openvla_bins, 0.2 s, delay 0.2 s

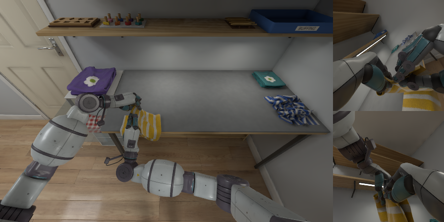R -176 33 676, -9 -72 68, 36 -66 -66, 0, tips 22 47 154, 30 62 155, 9 60 154. L -161 -19 734, 30 29 91, -83 56 10, 0, tips 20 -48 154, 31 -62 155, 4 -58 153. Base. Head 0 49. Camera 1493, 0 -66 -75

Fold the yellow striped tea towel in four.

116 138 140 127 137 121 0 128 128 128 128 128 128 128 128 128 117 137 139 128 139 119 0 128 128 128 128 128 128 128 128 128 128 128 128 128 128
